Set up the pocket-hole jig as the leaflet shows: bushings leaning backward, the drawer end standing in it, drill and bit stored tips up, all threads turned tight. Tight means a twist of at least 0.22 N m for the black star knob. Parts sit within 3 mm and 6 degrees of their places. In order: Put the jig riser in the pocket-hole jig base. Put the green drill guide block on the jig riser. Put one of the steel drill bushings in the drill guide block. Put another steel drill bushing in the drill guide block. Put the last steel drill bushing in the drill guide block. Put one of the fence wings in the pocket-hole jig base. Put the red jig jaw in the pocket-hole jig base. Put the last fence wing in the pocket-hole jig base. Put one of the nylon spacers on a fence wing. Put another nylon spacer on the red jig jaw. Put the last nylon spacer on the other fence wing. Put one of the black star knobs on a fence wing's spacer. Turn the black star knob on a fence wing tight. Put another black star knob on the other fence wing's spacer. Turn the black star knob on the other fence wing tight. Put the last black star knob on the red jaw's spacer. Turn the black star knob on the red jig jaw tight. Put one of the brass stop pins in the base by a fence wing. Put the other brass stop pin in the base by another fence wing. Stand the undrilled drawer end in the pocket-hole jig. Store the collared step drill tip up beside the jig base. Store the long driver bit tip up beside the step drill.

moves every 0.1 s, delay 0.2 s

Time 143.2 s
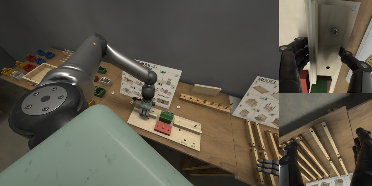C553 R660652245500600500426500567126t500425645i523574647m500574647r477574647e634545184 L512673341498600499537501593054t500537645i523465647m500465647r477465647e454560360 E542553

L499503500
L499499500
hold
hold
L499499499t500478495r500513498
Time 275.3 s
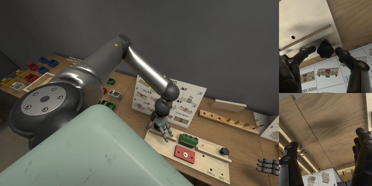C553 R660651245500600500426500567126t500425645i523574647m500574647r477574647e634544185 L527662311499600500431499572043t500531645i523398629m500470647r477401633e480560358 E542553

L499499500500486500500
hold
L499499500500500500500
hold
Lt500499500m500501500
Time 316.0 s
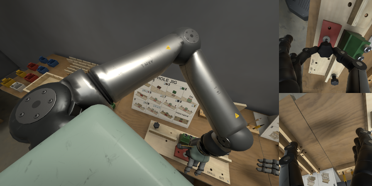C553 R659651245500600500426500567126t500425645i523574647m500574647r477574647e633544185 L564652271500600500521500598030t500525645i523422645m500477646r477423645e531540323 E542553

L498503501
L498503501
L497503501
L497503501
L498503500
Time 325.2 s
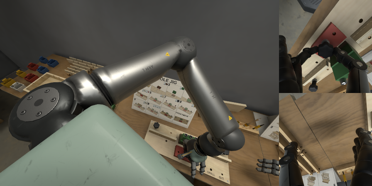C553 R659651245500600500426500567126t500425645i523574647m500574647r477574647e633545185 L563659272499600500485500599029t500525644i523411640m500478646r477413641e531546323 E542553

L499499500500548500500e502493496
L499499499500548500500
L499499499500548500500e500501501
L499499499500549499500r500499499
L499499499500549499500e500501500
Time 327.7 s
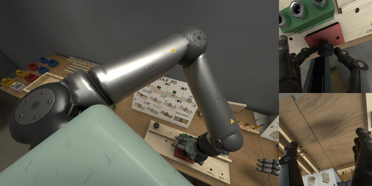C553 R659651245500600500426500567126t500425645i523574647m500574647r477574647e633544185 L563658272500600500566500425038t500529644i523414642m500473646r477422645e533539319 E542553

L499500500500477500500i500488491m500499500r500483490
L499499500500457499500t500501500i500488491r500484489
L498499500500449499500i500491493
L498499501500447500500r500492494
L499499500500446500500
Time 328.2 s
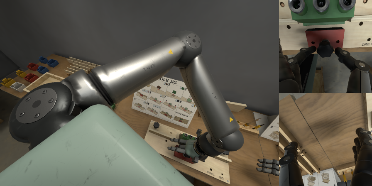C553 R659651245500600500426500567126t500425645i523574647m500574647r477574647e633544185 L563658272500600500592500460042t500530644i523401633m500471646r477404634e532542322 E542553

L499499499500446500500i500499499
L499500500500447500500i500499499e497514504
L499500500500447500500
L498499499500447500500
L498499500500446500500
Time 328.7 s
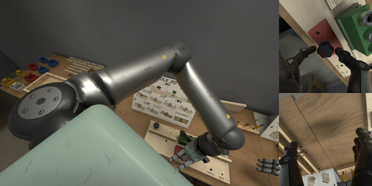C553 R659651245500600500426500567126t500425645i523574647m500574647r477574647e633545185 L564659272500600501582500557042t500531644i523398630m500471646r477398629e529552326 E542553

L499499501500447500500e500502500
L499500500500446500500e501499499
L498499499500447500500e502496498
L498499499500445500500e500500500
L499499500500446500500e500500500
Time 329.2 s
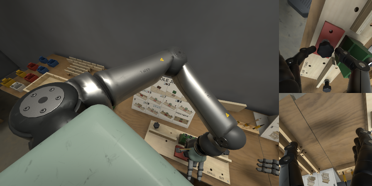C553 R659651245500600500426500567126t500425645i523574647m500574647r477574647e633544185 L563659272500600500494500600042t500531644i523398629m500471646r477398629e528556327 E542553

L499500501500447500500e500500500
L499499500500447500500e499502501
L498499499500451500500e500499500
L498499500500469500500
L498499500500489500500
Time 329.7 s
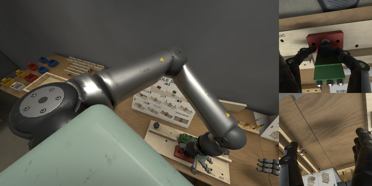C553 R659651245500600500426500567126t500425645i523574647m500574647r477574647e633544185 L564658272499600500412499548042t500531644i523398629m500471646r477398629e528556327 E542553

hold
hold
Lt500499500m500501500
Lt500496500m500505500
hold
Lt500496500
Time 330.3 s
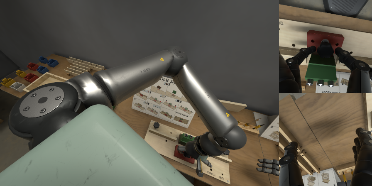C553 R659651245500600500426500567126t500425645i523574647m500574647r477574647e633544185 L563658272499600500405499531042t500531644i523398629m500471646r477398629e528556327 E542553

Lt500496500m500504500
Lt500496500m500505500
Lt500496500m500499500
Lt500499500m500503499
Lt500495499i500503503m500511497r500502501
L499500500t500490497i500506505m500519494r500505504
L499500500500503499500t500488496m500520493r500506505
L498499500500522499500t500487496i500506505m500520493r500506505e503492497
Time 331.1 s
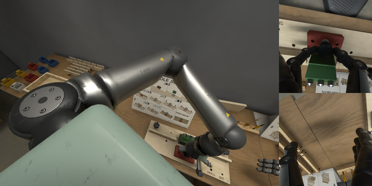C553 R659651245500600500426500567126t500425645i523574647m500574647r477574647e633544185 L563658272499600500405499531032t500525645i523398630m500476646r477398630e528556327 E542553

L498499500500543500500i500506505r500506505
L498500500500553500500i500506505r500506505
L499499500500553500500i500507505r500507505e505483494
L499499500500554500500
L499500500500554500500
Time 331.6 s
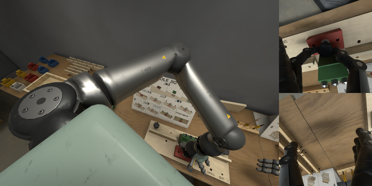C553 R659651245500600500426500567126t500425645i523574647m500574647r477574647e633544185 L563659272500600500434499575029t500525644i523407637m500478646r477406637e529552326 E542553

L499500500500554500500i500502501r500503502e505482492
L499499500500553499500
L499500500500554499500i500502501r500502501
L499499500500554500500i500503502r500501500e501499498
L499499499500554500500e499508502
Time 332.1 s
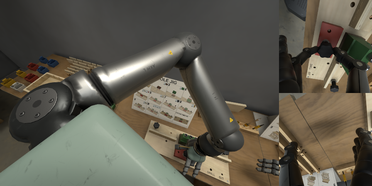C553 R660652245500600500426500567126t500425645i523574647m500574647r477574647e633545185 L563659272500600500529500596029t500525644i523412641m500478646r477413641e532542321 E542553

L499499499500554500500i500503502r500502501e498508504
L499499499500554499500i500501500r500504502e499502502
L499499499500553499500e500501500
L499499499500554500500e501499499
L499499499500555500500i500503501r500503502
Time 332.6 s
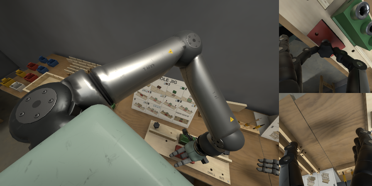C553 R659651245500600500426500567126t500425645i523574647m500574647r477574647e633544184 L563658272500600500597500524029t500525644i523416643m500478646r477415642e532542321 E542553

L499500499500554499500
L498499499500549499500i500505502r500503501e500497499
L498499499500532500500i500505502r500501500
hold
L498499499500502500500r500501500
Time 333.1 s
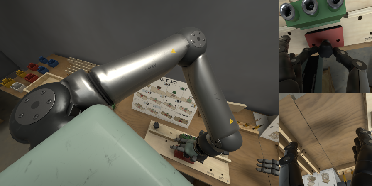C553 R659652245500600500426500567126t500425645i523574647m500574647r477574647e633545185 L564659272500600500573500432029t500524644i523419643m500477646r477420645e533540320 E542553

hold
Lt500491497m500515495
Lt500497499m500505499r500499500
Lt500501500m500499500
L498500499
Lt500501500
Lt500501500m500500499
Lt500504500m500498500
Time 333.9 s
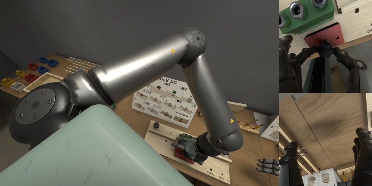C553 R659651245500600500426500567126t500425645i523574647m500574647r477574647e633544185 L563659272500600500566500425032t500525644i523422645m500475647r477420645e533539320 E542553

Lt500506500i500492496m500495500r500492496
Li500486492m500495500r500487492
Lt500503500i500486492m500497500r500487492
L499499500500496500500i500484490r500488492
L499499500500477500500i500488491r500488491
L499499500500457500500i500491493
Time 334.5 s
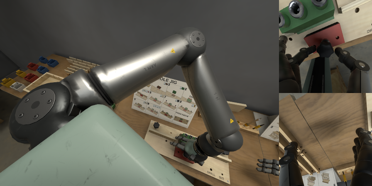C553 R659651245500600500426500567126t500425645i523574647m500574647r477574647e633544185 L563659272500600500566500425043t500531645i523412639m500470646r477410639e533539320 E542553

L499499500500448500500i500495496r500495495
L499499501500446500500r500497497
L498499500500447500500r500497497
L498500500500447500500r500497498
L499500500500447500500
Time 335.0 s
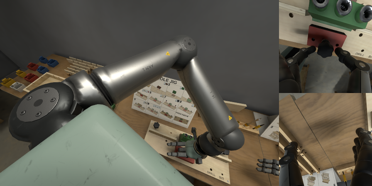C553 R659651245500600500426500567126t500425645i523574647m500574647r477574647e633544185 L563659272500600500599500490043t500531645i523397629m500470646r477401632e530547324 E542553

L499499499500446500500r500496497e498514502
L498499500501447500500r500498498
L499499500501446500500e499511500
L499500500500447500500e499502501
L499499500500447500500r500498498e501499499
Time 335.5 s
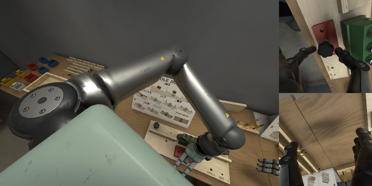C553 R659651245500600500426500567126t500425645i523574647m500574647r477574647e633544185 L563659272500600501561500580043t500531645i523398629m500470646r477397629e528556327 E542553

L498499499500447500500e501498499
L498499499500446500500e499502501
L498499500500446500500e501498499
L499500500500446500500e500500500
L499499500500447500500e500500500
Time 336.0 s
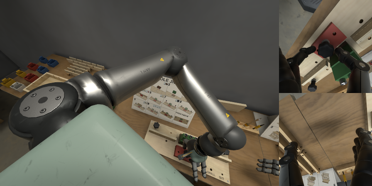C553 R659651245500600500426500567126t500425645i523574647m500574647r477574647e633544185 L563659272499600501465499594043t500531645i523398630m500470646r477399631e528557327 E542553

L498499500500451500500e500499500
L498499500500469500500
L498499500500490500500
L499500500500498499500
hold
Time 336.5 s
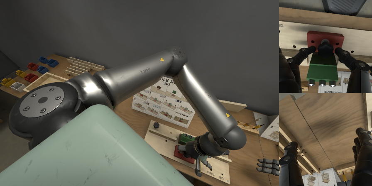C553 R659651245500600500426500567126t500425645i523574647m500574647r477574647e633544185 L563659272499600500406499533043t500531645i523398630m500470646r477399631e528556327 E542553

L498499500
Lt500499500m500501500r500498498
Lt500496500m500505500
hold
Lt500496500
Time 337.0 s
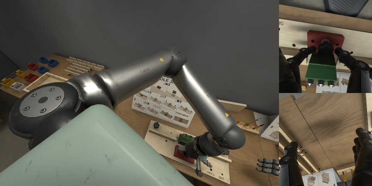C553 R659651245500600500426500567126t500425645i523574647m500574647r477574647e633544185 L563659272500600500405500531042t500531645i523398630m500471646r477400631e528557327 E542553

Lt500496500m500504500
Lt500496500m500504500
Lt500496500m500504500
Lt500498500m500504499
Lt500494498i500502502m500511496r500500499
Lt500489497i500506505m500518494r500503503
L499500500500504500500t500488496i500508506m500519493r500506505
L498500500500523500500t500487496i500507506m500519493r500506505
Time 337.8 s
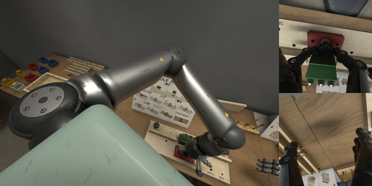C553 R659651245500600500426500567126t500425645i523574647m500574647r477574647e633544185 L563659272500600500405500531031t500526645i523398630m500476646r477400632e528557327 E542553

L498499500500543500500i500506505m500519494r500506504e505486495
L499499500500551500500i500507504r500505504
L499500500500552500500r500504502
L498500500500555500500r500505503e505482494
L498499500500554500500
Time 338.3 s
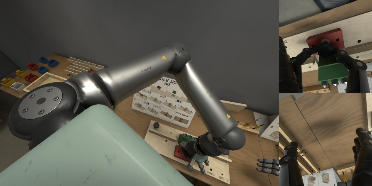C553 R659651245500600500426500567126t500425645i523574647m500574647r477574647e633544185 L563659272499600500434499575029t500525644i523407637m500478646r477409639e529552326 E542553

L499499500500554500500r500506503
L499500500500554500500
L498500500500555499500e502493496
L499499500500553499500r500504502
L499499500500554500500r500504502e501501498
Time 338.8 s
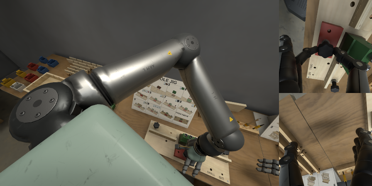C553 R659651245500600500426500567126t500425645i523574647m500574647r477574647e633544185 L563659272499600500530500595029t500525644i523416643m500478646r477417643e532543322 E542553

L499500499500554500500
L499499499500554499500e499503502
L499499500500554499500e499503502
L499500500500554500500e500504500
L499499499501553499500e501501499
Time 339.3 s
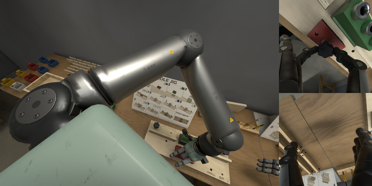C553 R659651245500600500426500567126t500425645i523574647m500574647r477574647e633544185 L563659272500600500597500525029t500525644i523416643m500477646r477421645e532542321 E542553

L499499499500554499500e500501500
L499500499500550500500
L498499499500531500500
hold
hold
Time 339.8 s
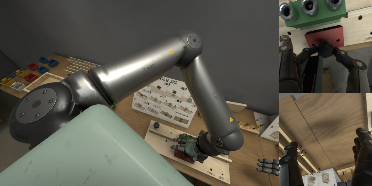C553 R659651245500600500426500567126t500425645i523574647m500574647r477574647e633544185 L564658272500600500572500431029t500524644i523416643m500477646r477421645e532541321 E542553

hold
Lt500491497i500496497m500515495r500501500
Lt500497499i500499499m500505499
Lt500501500i500499500m500499500r500499500
Lr500499500
L499500500t500501500
Lt500501500m500499500
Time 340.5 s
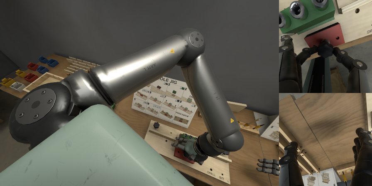C553 R659651245500600500426500567126t500425645i523574647m500574647r477574647e633544185 L563658272500600500566500425031t500525644i523419645m500476647r477422645e532540320 E542553

Lt500504500i500496498m500497500r500496498
Lt500506500i500492495m500495500r500490494
Lt500505500i500491494r500484490
L498499500t500503500i500488491m500498500r500484489
L498499500500497499500r500487491
